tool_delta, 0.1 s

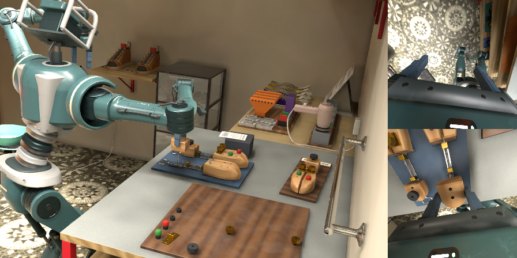R -7 606 1629, 0 100 0, -33 0 -94, 57. L -473 412 2007, 0 100 0, 70 0 -72, 110. Base. Camera 728, 2 32 95, 100 -7 0

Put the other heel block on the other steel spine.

R498500504500500501490 L500500500
